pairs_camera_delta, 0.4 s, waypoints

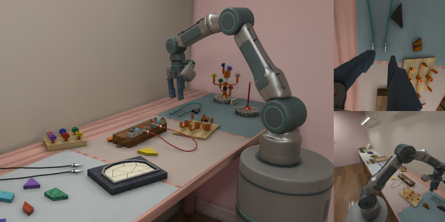R 63 -67 1939, 7 96 29, 73 15 -67, 36. Base. Camera 604, 3 -96 -29

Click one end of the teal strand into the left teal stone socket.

position x=+11 y=+25 z=+38 rotation rx=-10.6 ry=-5.8 rz=-12.8 | base forward=+0 left=+0 turn_left=+0.0
